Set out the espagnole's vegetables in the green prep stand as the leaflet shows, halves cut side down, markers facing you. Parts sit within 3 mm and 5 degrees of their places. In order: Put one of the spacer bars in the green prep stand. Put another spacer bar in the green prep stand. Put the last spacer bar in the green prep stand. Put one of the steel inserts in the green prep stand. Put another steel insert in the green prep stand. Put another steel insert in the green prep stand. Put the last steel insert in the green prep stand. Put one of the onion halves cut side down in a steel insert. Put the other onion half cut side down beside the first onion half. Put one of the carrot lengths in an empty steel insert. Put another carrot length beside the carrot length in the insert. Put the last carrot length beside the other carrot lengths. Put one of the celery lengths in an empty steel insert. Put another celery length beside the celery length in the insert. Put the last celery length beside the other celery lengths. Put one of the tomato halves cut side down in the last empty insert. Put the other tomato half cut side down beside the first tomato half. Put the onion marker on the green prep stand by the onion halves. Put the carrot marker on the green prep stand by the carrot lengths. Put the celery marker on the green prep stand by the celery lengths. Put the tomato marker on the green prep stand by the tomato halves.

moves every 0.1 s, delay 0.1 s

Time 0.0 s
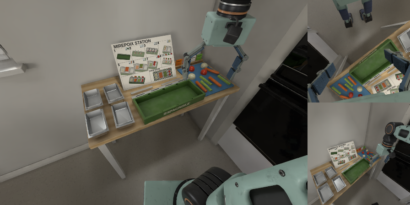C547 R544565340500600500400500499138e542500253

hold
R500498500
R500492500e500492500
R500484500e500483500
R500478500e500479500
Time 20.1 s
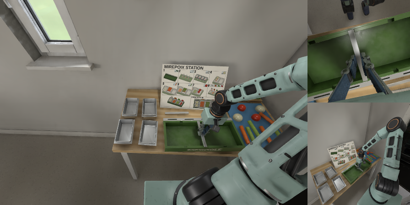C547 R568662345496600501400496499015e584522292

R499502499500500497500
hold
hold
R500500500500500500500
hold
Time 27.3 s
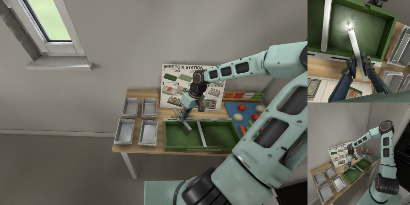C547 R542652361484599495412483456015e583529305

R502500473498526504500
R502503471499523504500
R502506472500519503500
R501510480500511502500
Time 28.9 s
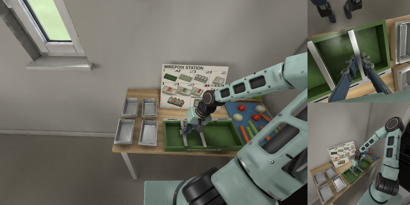C547 R543659344476597502403476498015e583523294

R500501498499500500500
R500502499497500499500
R501502499
R502502499499500497500
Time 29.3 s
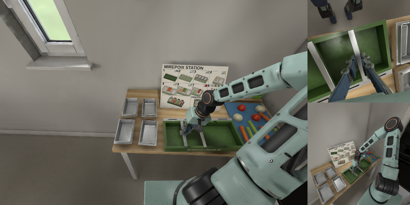C547 R543660344477597500403477499015e583523295

R501503498499500492500
R499504498499500487500e463486517
R499505498500500487500e464488516
R500504498500500490500e471493514
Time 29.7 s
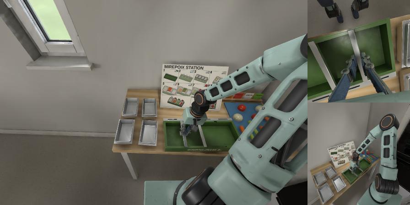C547 R543661344490599500401490499015e574519300

R500504498499500492500e475495513
R500504498499500495500e482498510
Re492499504
R501501498499500499500
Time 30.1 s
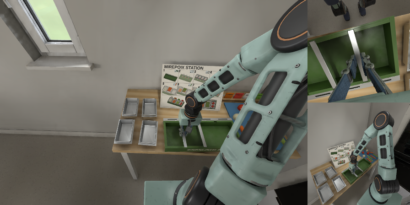C547 R542663344500600501400500499015e563517305

hold
hold
R500500500500500500500
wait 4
R500500500500500500519
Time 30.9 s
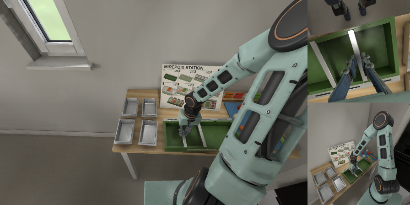C547 R542663345500600501400500499015e562517305

hold
hold
hold
hold
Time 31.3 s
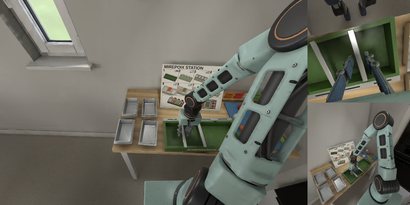C547 R542663345500600501400500499034e562517306

hold
R500497500
R501490499499500500500
R501482498
R500475499
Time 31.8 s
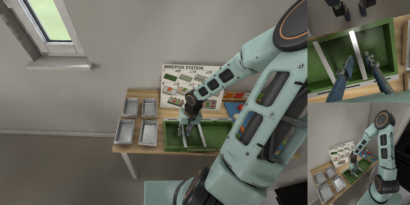C547 R542660344500600500400500499034e562516304

R500475500
R500481500
R500488501
hold
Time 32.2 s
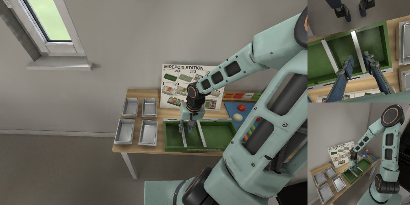C547 R542650344500600500400500499034e560510295

R500499500
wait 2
B500499500
B501496500
B502492500
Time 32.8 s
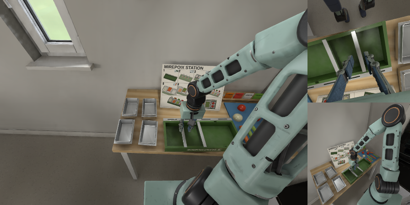C547 R542649344500600500400500499034e560510294

B503488500
B504484500
B505480500
B505477500
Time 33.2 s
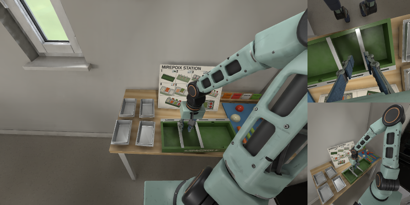C547 R542649344500600500400500499034e560510294

B506473500
B507470500
B508468500
B508466500
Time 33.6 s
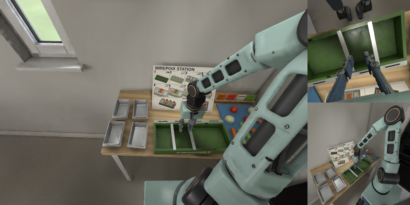C547 R542649344500600500400500499034e560510294

B508464500
B508464499
B509463499
B509463500
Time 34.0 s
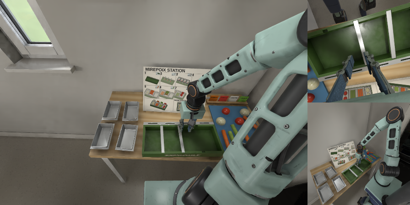C547 R542649344500600500400500499034e563510294

B509464500
B508464500
B508465500
B508467500
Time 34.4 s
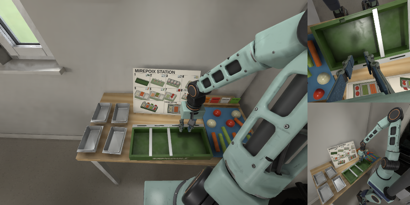C547 R542649344500600500400500499034e560510294

B507470500
B506473500
B506476500
B505479500
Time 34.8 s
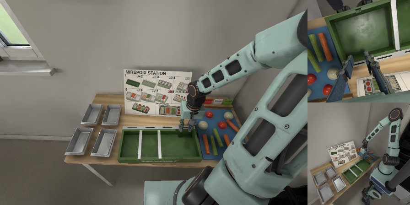C547 R542649344500600500400500499034e560510294

B504482500
B503487500
B502491500
hold
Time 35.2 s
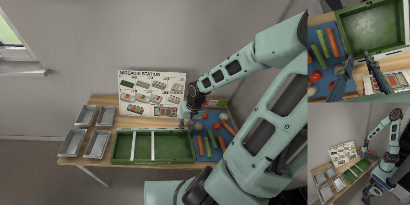C547 R542649344500600500400500499034e560510294

hold
hold
hold
hold
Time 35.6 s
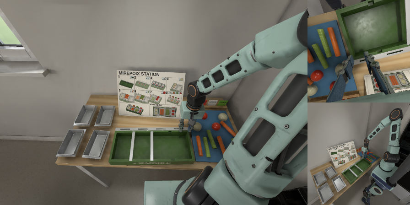C547 R542649344500600500400500499034e561510294

R503495507500499500494
R507490515500496500500
R512492525500490500500
R516497534500483500500
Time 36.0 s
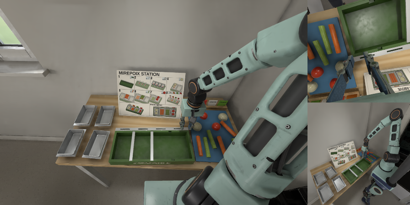C547 R543647347500600500400500496028e561510294

R518501539500478499500
R518502538501475499500
R518502537501474499500
R519502538501474499500e522524517
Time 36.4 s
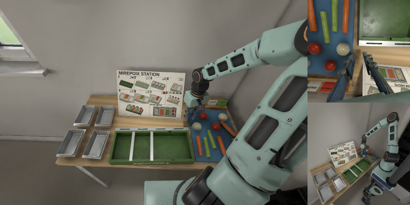C547 R551646363501600500406501465028e570518301

R518503538501474499500e521525517
R517503537502475499500e518525516
R517502537502475499500
R518502538502474499500
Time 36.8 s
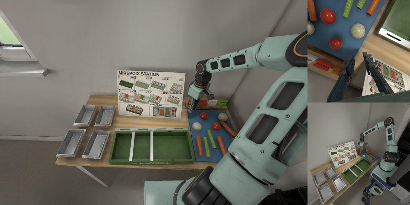C547 R559647380501600501427502432028e580529309

R518502538502474499500
R517502538502474499500
R517502538502474500500
R517503539502475500500
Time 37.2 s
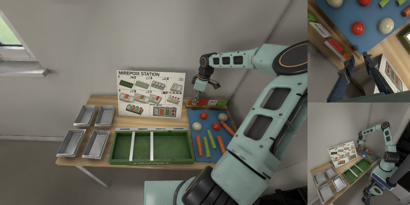C547 R568648399501600503464503407028e585545319

R518505537502478499500
R516507534501482499500
R511509525501490499500
R507511515501496499500
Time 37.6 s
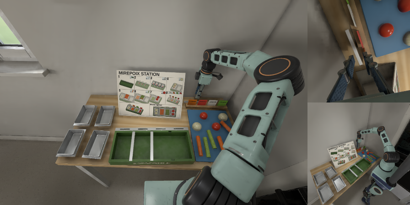C547 R574650413500600504492504400028e584556327

R503507506
R501502502
R500500501501500500500
hold
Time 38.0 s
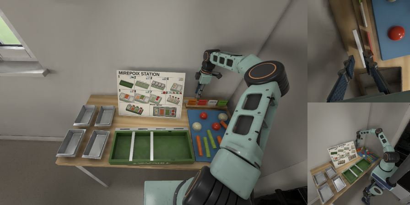C547 R576653417500600504496504400028e583560330

R501500500501500500472
R509502499501501500500e506503498
R518505499500502500500e508508497
R527508499501503500500e510509496
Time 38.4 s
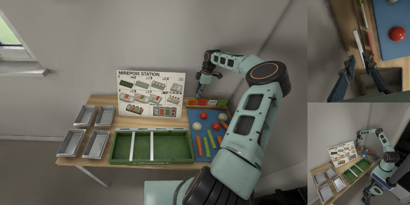C547 R578653417500600505495505400021e584560329

R532509499501504500500
R534511497501505501500
R534512498502506501500
R530515498502505500500
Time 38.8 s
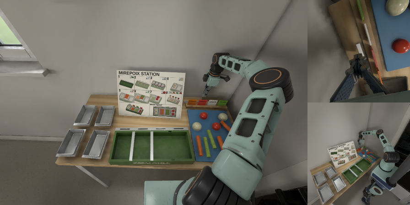C547 R591657416500600506489506401000e588565327

R523517498501503500500
R514516498
R506514498
R501507499
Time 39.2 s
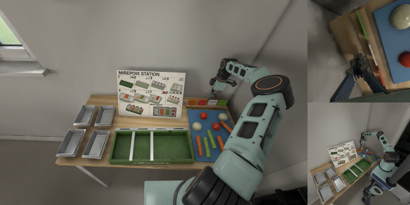C547 R601664415499600508484507402000e592570326

hold
R500500500
hold
R500501500
R500506500500501500500
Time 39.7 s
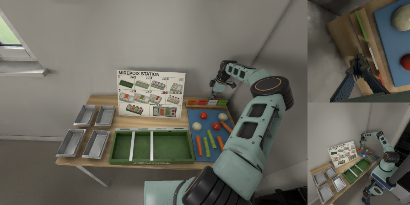C547 R602666415500600508484508402000e592571326

R500511500
R500513501
R499512501
R497507500
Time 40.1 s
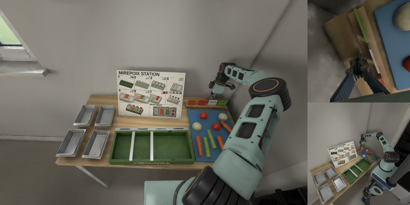C547 R602670415500600508483508402000e592573327

R495503500
R496500501501500499500
R497500502
R497499504502500500500e503502498
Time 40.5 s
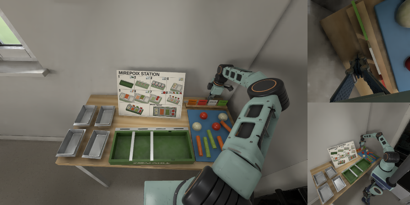C547 R600672415500600508484508402000e591573327

R496500505e502502497
R496500504502500500500
R495500505502500500500
R496500505502500500500
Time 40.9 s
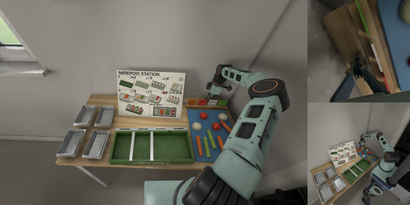C547 R598672417500599511484511402000e592573327

R496500505502500500500
R497500503
R498500502501500500500
hold
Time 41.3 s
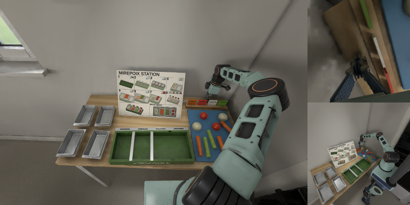C547 R597672419501599513484513402000e591573327

R500499501
R501492500
R501485500
R496483499499496500500
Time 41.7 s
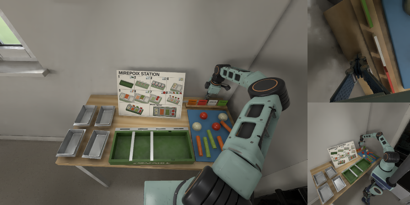C547 R597671419500599514484514402000e591572327

R487486499498493500528
R479491499498490500500
R474495498498488499500
R473497498497488499500
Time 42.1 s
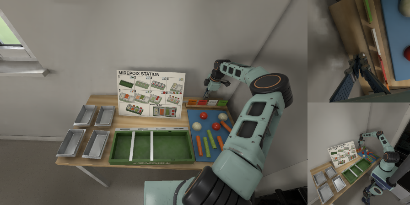C547 R592665419499599512493512401007e590568327

R474498498497489499500
R478499499498492500500
R484499499499495500500
R491499499
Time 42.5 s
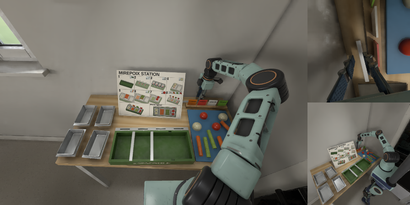C547 R581664418499600508509508401028e587566329

hold
hold
hold
R508502500497502500494e500510503
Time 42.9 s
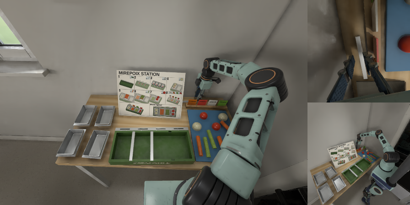C547 R578663418499600508511508401028e586565329

R516504499495505500500
R516507499494505500500
R511508499495504499500
R504506499
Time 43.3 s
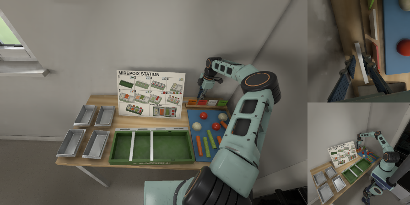C547 R583665417499600502506502400022e585571332

hold
R501499500
hold
hold
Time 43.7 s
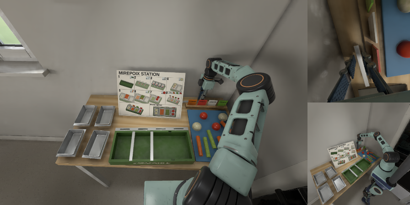C547 R585666417500600500504500400022e584572333

R500502500
R500504500
R499505500
R499505500
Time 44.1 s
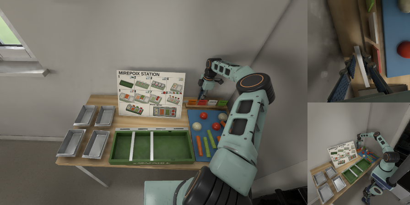C547 R585668417500600500504500400022e584573333

R500506500
R500506500
R500505500
R500505500
